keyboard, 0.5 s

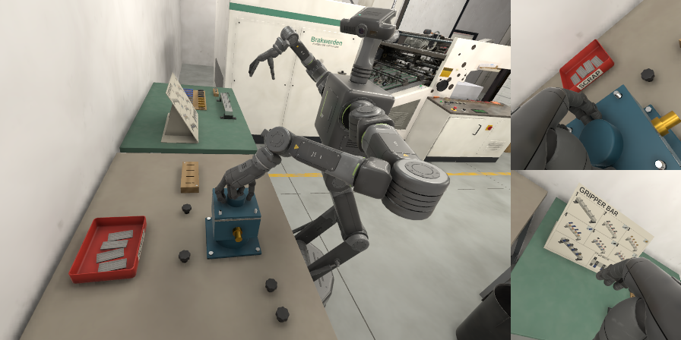R 72 275 1329, 0 100 0, -100 0 2, 96, tips 15 -12 123, 21 106 124, 4 106 125, -13 107 122, -28 104 102. L 4 469 568, 1 100 1, 98 -1 19, 60, tips 14 -9 124, 24 -84 125, 6 -84 125, -10 -40 61, -21 -40 56. Base. Camera 641, 7 54 84, 99 -13 0

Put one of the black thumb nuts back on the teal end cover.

L> r9 ring 0 0 4 little 1 1 2
